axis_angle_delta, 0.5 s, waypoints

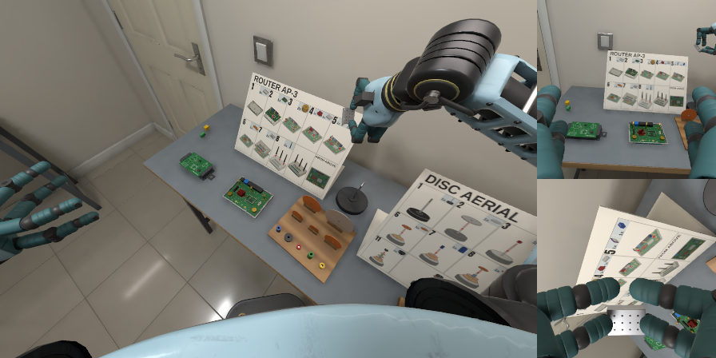R 467 -269 1171, 61 -5 -79, -77 18 -61, 6, tips 19 -12 107, 19 10 105, -19 19 109, -19 -19 109. L 339 301 1181, 71 -70 -7, -70 -71 7, 112, tips 19 66 131, 19 -66 131, -19 -66 131, -19 66 131. Base. Camera 123 -11 1455, 57 -8 -81, -14 -99 0

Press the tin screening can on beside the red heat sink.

right position: 0.5 13.8 -12.8; rotation: -0.50 0.50 0.71 32.9; gripper: 0.6; thumb: 0.0 0.0 0.1; index: 0.0 0.0 0.1; middle: 0.0 -0.8 -0.3; ring: 0.0 0.8 -0.4
left position: 0.0 0.1 0.0
base: 0.0 0.0 0.0
